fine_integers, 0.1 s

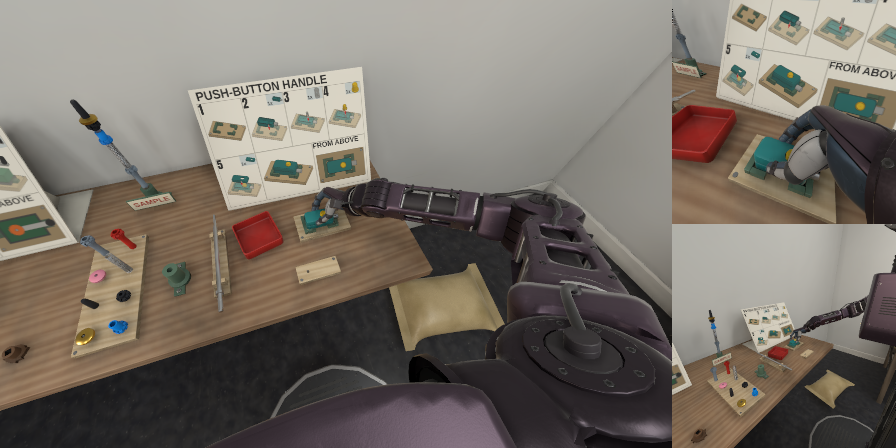R 522 -104 805, 2 58 -82, 100 -3 1, 29, tips 13 18 104, 15 60 105, 6 60 104, -8 36 48, -18 35 43. Base. Head -18 55. Camera 118 -24 1349, 55 -18 -82, -31 -95 0
52224,-10425,80534,-18986,-18518,-6142,2906,1302,1803,10439,1466,5973,10489,603,5964,10440,-831,3591,4766,-1794,3459,4305,0,0,0,-3144,9606

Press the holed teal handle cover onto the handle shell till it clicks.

52150,-10494,79828,-19017,-18477,-6075,1434,1969,6583,7737,1681,3324,9484,408,3576,9310,-838,3594,4704,-1755,3455,4297,0,-13,-1,-3118,9607
